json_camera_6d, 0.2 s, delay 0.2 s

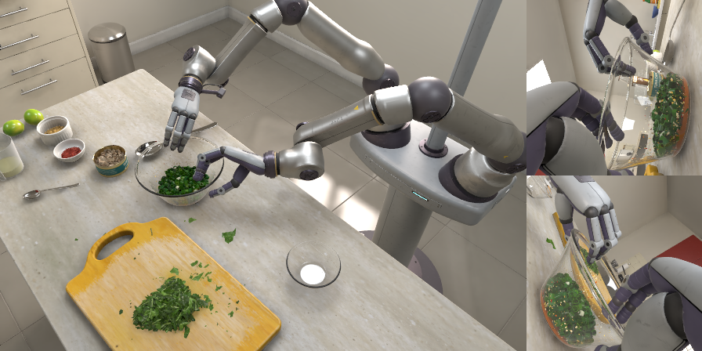R -225 -83 1127, -34 92 20, 14 26 -95, 35, tips 16 26 137, 25 77 137, 6 78 138, -14 79 134. L -136 21 1027, -76 65 7, 65 76 -3, 36, tips 16 -26 137, 25 -77 138, 5 -78 137, -14 -78 134. Camera 831, 0 -70 -72
{"right": {"position": [-0.225, -0.083, 1.127], "rotation": [0.929, 0.300, 0.219, 0.141, 0.262, -0.955], "gripper": 0.035, "thumb": [0.016, 0.026, 0.137], "index": [0.025, 0.077, 0.137], "middle": [0.006, 0.078, 0.138], "ring": [-0.014, 0.079, 0.134]}, "left": {"position": [-0.136, 0.021, 1.027], "rotation": [0.071, -0.024, 0.997, 0.652, 0.758, -0.028], "gripper": 0.036, "thumb": [0.016, -0.026, 0.137], "index": [0.025, -0.077, 0.138], "middle": [0.005, -0.078, 0.137], "ring": [-0.014, -0.078, 0.134]}}

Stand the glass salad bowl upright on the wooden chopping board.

{"right": {"position": [-0.225, -0.080, 1.128], "rotation": [0.928, 0.301, 0.220, 0.141, 0.262, -0.955], "gripper": 0.034, "thumb": [0.017, 0.028, 0.137], "index": [0.025, 0.075, 0.137], "middle": [0.005, 0.075, 0.138], "ring": [-0.014, 0.076, 0.134]}, "left": {"position": [-0.138, 0.022, 1.030], "rotation": [0.070, -0.025, 0.997, 0.651, 0.758, -0.027], "gripper": 0.034, "thumb": [0.016, -0.028, 0.137], "index": [0.025, -0.075, 0.138], "middle": [0.005, -0.076, 0.137], "ring": [-0.014, -0.076, 0.134]}}
